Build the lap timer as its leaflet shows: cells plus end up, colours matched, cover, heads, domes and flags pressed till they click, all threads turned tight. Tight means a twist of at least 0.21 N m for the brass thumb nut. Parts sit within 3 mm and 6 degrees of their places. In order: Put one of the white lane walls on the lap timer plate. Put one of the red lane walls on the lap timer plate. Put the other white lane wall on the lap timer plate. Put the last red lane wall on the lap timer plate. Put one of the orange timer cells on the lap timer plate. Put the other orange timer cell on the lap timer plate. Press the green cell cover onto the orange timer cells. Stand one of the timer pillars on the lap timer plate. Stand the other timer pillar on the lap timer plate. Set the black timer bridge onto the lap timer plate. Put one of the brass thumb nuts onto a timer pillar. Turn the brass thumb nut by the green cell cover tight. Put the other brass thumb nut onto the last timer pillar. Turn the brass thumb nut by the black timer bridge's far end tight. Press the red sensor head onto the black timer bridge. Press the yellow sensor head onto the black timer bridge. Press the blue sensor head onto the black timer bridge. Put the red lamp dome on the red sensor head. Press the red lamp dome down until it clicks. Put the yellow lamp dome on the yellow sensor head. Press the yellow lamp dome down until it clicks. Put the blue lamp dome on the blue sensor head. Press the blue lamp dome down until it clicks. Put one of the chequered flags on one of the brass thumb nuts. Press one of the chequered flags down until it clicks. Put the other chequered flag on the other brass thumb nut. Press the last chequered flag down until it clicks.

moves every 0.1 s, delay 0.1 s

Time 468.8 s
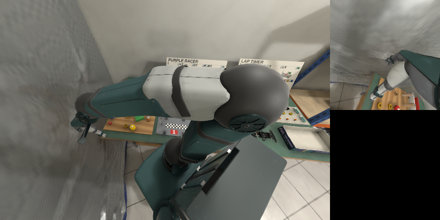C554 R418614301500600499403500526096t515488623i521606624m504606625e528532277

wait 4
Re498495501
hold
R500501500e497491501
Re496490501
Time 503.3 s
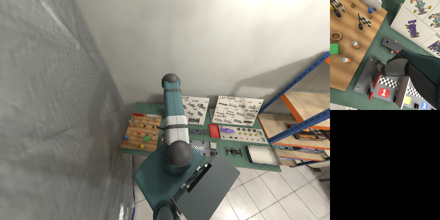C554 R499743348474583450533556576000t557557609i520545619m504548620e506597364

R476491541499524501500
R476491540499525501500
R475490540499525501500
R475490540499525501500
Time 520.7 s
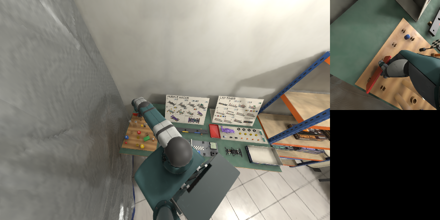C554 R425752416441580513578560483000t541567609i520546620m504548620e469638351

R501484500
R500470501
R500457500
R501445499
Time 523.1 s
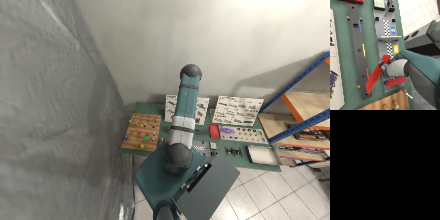C554 R529728359467582547541557429000t541567609i520547620m504548620e532580355

R554509470499525500500
R554508470499525500500
R555508470499525500500
R555509470500524500500
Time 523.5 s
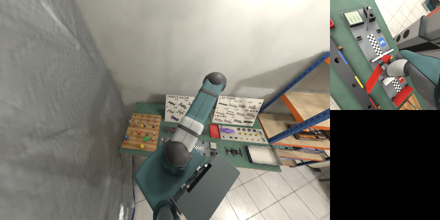C554 R554732345486583554512556418000t541567609i520547620m504548620e558584345

R554510471499522500500
R549514475499519501500
R541518479500516500500
R525520489500510500500
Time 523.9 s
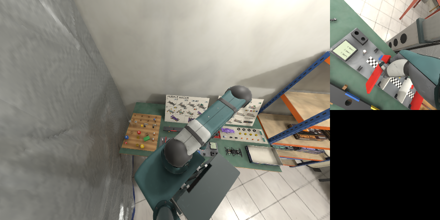C554 R578736332503583555484555418000t541567609i520547620m504548620e578588327

R509519498
R501511502
hold
R500500500
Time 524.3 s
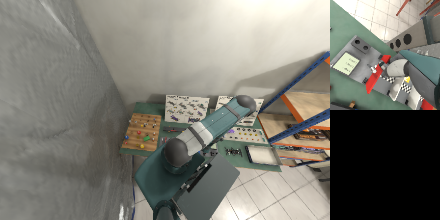C554 R585744328508583555477555420000t541567609i520547620m504548620e583596323

hold
hold
hold
hold
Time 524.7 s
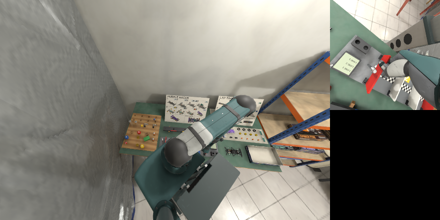C554 R585744328508583555477555420000t541567609i520547620m504548620e583596323

R499505501500502499500
R499510502
R500512501500501500500
R501511500
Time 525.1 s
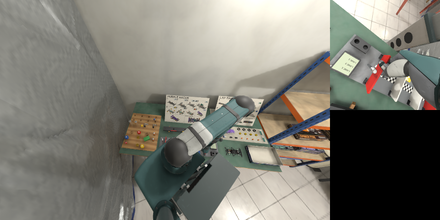C554 R585746329509583555476555420000t541567609i520547620m504548620e583598324

R501507501
R500503503
R500502503
R500504501
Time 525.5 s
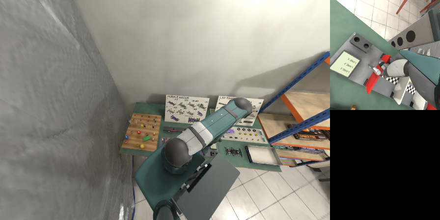C554 R585749329509583554475555420000t541567609i520547620m504548620e584601325

R501506499
R501507497
R500505498
hold
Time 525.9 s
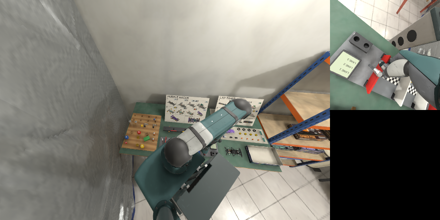C554 R585752329510583555475555420000t541567609i520547620m504548620e584604325

hold
Rt504490506i500498500
Ri500497500
Rt504490505
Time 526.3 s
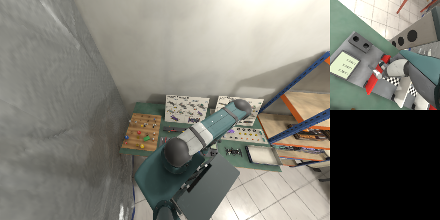C554 R585752329510583555475555420000t542566610i520546620m504548620e584604324

Rt505490504i500497499
Rt503495502i500500499
Rt500500499i500502500
Rt499503498
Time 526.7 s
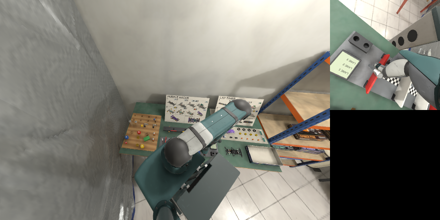C554 R585752329510583555475555420000t548553616i520543619m504548620e584604325

hold
hold
R499493500
R498484501
R498473501
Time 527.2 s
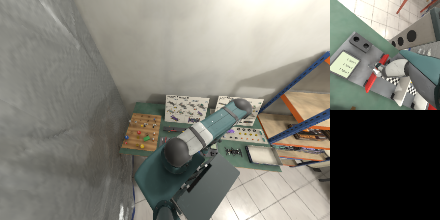C554 R585750329510583555475555420000t547556614i520545620m504548620e584603324

R500461500
R501450499
R500444499
R500446500
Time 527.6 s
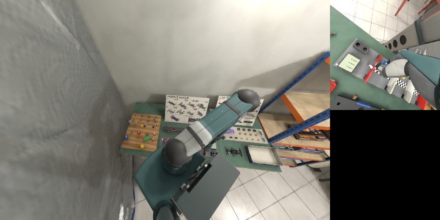C554 R585731329510583555475555420000t547556614i520545620m504548620e580586322

R500452500
R500465500
R500479500
R501491500
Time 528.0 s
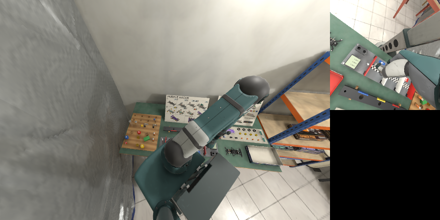C554 R585713329510583555475555420000t547556614i520545620m504548620e572567317

R501498500
hold
hold
hold
R499500501 B500500498
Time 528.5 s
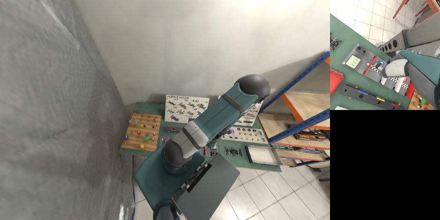C554 R585711329510583555475555420000t547556614i520545620m504548620e570565316

R499500501500499500500 B500500495
B501500493
R499500501 B501500491
R498500502500499500500 B501500489
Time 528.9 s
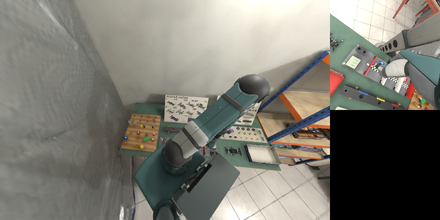C554 R584712329509583555476555420000t547556614i520545620m504548620e570565317

R497500502500498500500 B501500487
R497500503500498500500 B502500485
R496500504500498500500 B502500483
R495500505500497500500 B502500482
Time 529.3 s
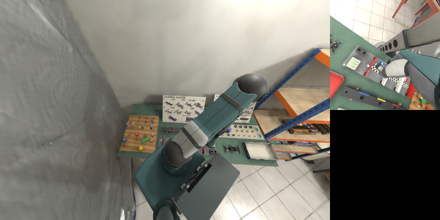C554 R583712331508583555478555420000t547556614i520545620m504548620e569565318

R495500505500497500500 B501500481
R494499505500496500500 B502500479
R493499506500496500500 B502500478
R493500507500496500500 B502500478
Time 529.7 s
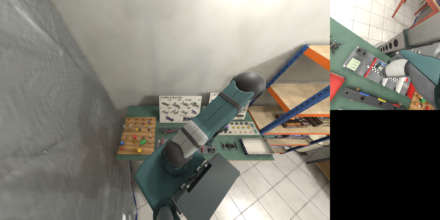C554 R580711333505583555482555418000t547556614i520545620m504548620e567565320

R493500506500496500500 B502500477
R492500506500496500500 B502500476
R492500507500496500500 B502500477
R491500507500495500500 B502500477
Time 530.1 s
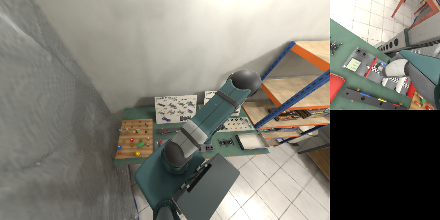C554 R577711336501583555487555418000t547556614i520545620m504548620e565564323

R491500506500495500500 B503500477
R491500506500496500500 B502500477
R491500506500496500500 B502500478
R491500505500495500500 B502500479
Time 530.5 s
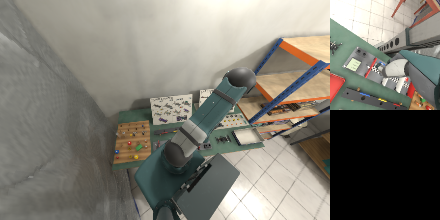C554 R572711339497583556494555417000t547556614i520545620m504548620e563564326

R491500505500495500500 B502500481
R491500505500496500500 B502500482
R492500505500496500500 B502500483
R493500505500496500500 B501500485
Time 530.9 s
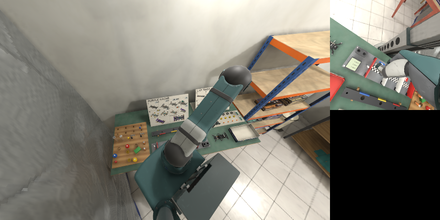C554 R568712341494583555498555417000t547556614i520545620m504548620e560564328

R494500504500497500500 B501500487
R494500503500497500500 B501500489
R494500503 B501500491
R495500503500498500500 B501500493
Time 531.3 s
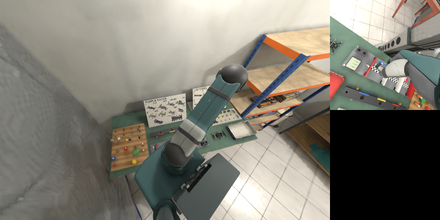C554 R565712343491583555503555417000t547556614i520545620m504548620e558564330

R496499502500498500500 B500500495
R497500502500498500500
R496500502 B500500498
R493500504500498500500 B498500496
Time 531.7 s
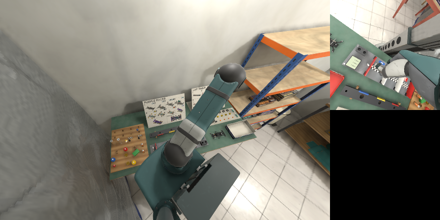C554 R564712344489583555505555417000t547556614i520545620m504548620e557564331

R492500507 B495500492
R491500508500499500500 B492500488
R490500509500498500500 B489500484
R488500511500498500500 B487500482
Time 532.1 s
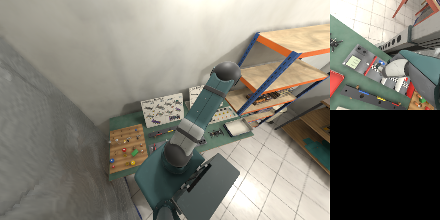C554 R559712348488583554507555417000t547556614i520545620m504548620e553564335

R486500513500497500500 B487500480
R484499514500497500500 B487500480
R483499513500497500500 B487500480
R484500512500496500500 B488500481
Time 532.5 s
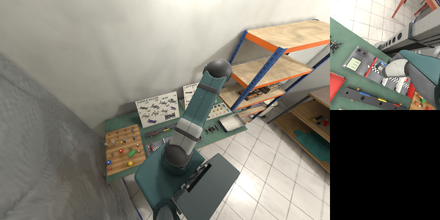C554 R553711353487583553511555417000t547556614i520545620m504548620e547564339

R485500510500496500500 B490500484
R486500509500497500500 B492500488
R488500507500497500500 B494500491
R491500504
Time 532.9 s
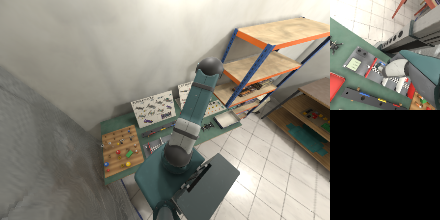C554 R546711358484584553515555418000t547556614i520545620m504548620e541564342

R494500502500498500500
R496500501
R497500500500499500500
hold
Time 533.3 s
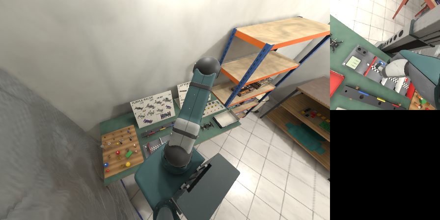C554 R544712358483584552517555418000t547556614i520545620m504548620e539564343

R500500500
hold
hold
hold
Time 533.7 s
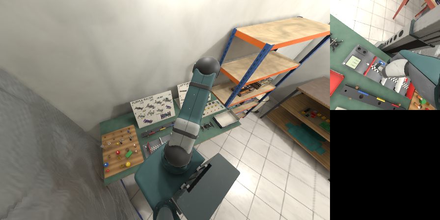C554 R543712359483584552518555418000t547556614i520545620m504548620e539564343

hold
Rt499497501i501504502m500501500
Rt495482508i502519507m500510504
Rt488458512i503538508m500530508
Rt475448509i502547503m501546506
Rt478452501i501537498m502544501
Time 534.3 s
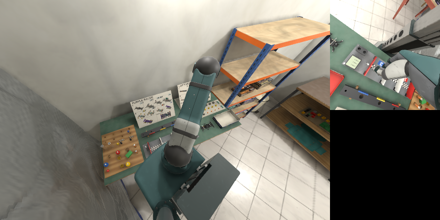C554 R543712359483584552518555418012t542537622i522566627m504561625e539564343

Rt484470497i501523496m502529497
Rt490485496
Rt494495498
Rm500501500
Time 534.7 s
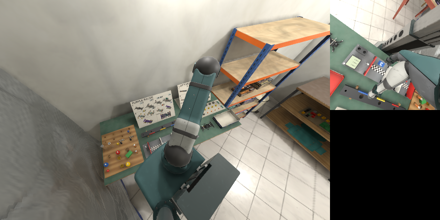C554 R543712359483584552518555418096t518489624i524605624m506606625e539564343

hold
hold
hold
R499492500500499500500t500516502i500487501m500489500
R497485500501497500500t500518502i500485501m500488500
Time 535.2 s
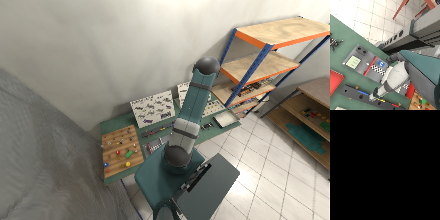C554 R543712359483584552518555418096t515488623i524606624m506607625e539564343

R488486498502490500500t500515501i500487500m500489500
R479490497504481499500t500511500i500489500m500488500
R475497498505477499500t500512500i500488500m500488500
R474503498505475499500t500513500i500488500m500488500
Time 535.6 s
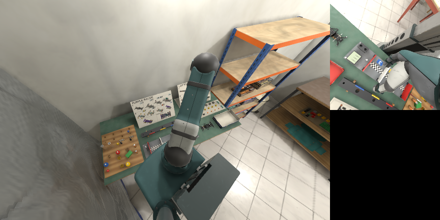C554 R538706358475582552530557424067t515507625i524588625m506591626e534559340

R474506498505475499500t500511500i500488500m500488500
R474506498505475498500t500509500i500488500m500488500
R474506498505475498500t500508500i500495500m500488500
R474505498505475498500t500503500i500495500m500494500
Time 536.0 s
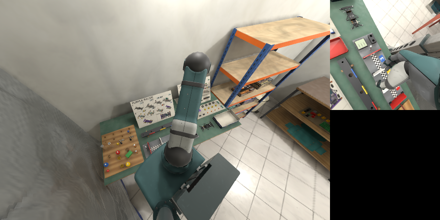C554 R526708357458579545557561445037t515521625i524572626m506575626e528561344

R474505499505475498500t500500499i500499500m500499500
R473505499505475498500t500504499i500495499m500498499
R473505498505475498500t500500499i500499500m500499500
R474506498505475498500t500503500i500498500m500497500
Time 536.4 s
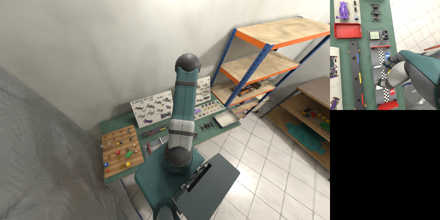C554 R512710356444578530576562480026t515526624i524566625m506569625e518565348

R474505498505475498500t500506499i499497500m500496499
R474505497505476498500t501510498i499495499m500495498
R474505496505476497500t500499501i500501500m500501500
R473505496505476497500m500502501
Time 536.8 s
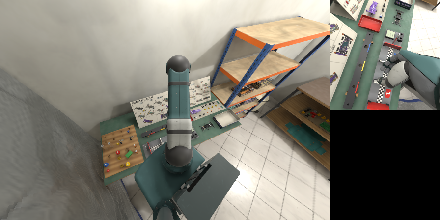C554 R503713354440578515580560510017t516532623i523563625m506565624e511567351

R474505496505476497500
R474505495505476497500
R474505494505476497500t500499500i500501500
R474504493506476497500
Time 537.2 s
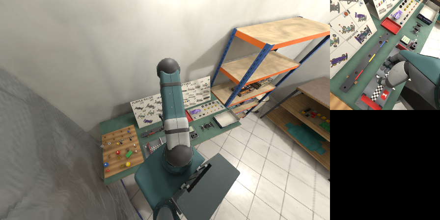C554 R492715352441581498572554544024t515528625i524566625m506567625e501571352

R474504492506476497500
R474505492506476497500
R475505492506476497500
R475504490506476497500
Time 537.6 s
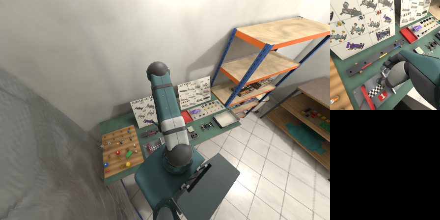C554 R481717348448584484553546572024t515527625i524567625m506567625e490575352

R475504490506476497500
R475504489507476497500
R475505488507476497500
R475505488507476497500
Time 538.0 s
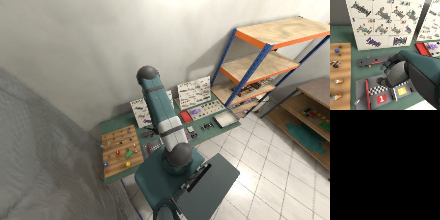C554 R472719344460589476524536590024t515527625i524567625m506567625e479578349

R476504487507477497500
R476504485507477498500
R476504485508477498500
R477505485508476498500
